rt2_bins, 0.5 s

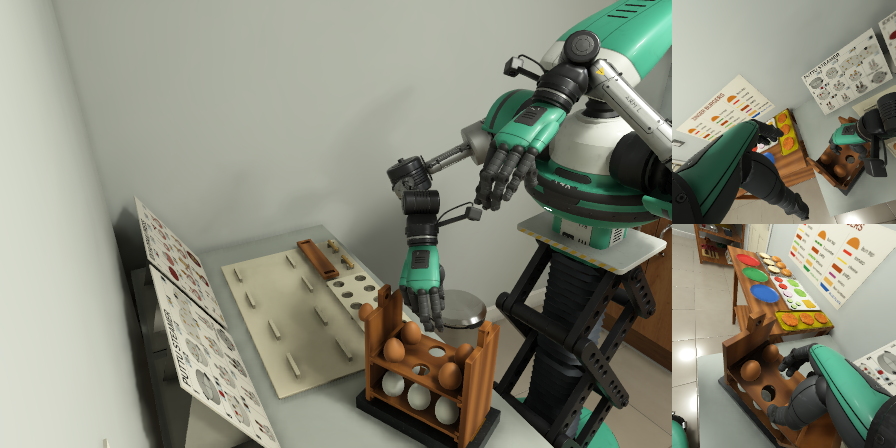R 502 30 230, -17 15 -97, 79 62 -5, 51, tips 15 14 124, 24 80 125, 6 80 125, -10 40 66, -21 39 59. L 457 124 512, 0 0 -100, -100 0 0, 96, tips 15 12 123, 21 -106 124, 4 -106 125, -13 -107 122, -28 -104 102. Base. Camera 1076 607 829, -47 -76 -44, -84 54 -4

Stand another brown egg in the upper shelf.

0 85 48 112 117 115 124 120 128 128 128 128 128 128 128 128 128 128 128 128 128 128 128 128 128 128 128 128 128 0 128 128 128 128 128 128 128 128 128 128 128 128 128 128 128 128 128 128
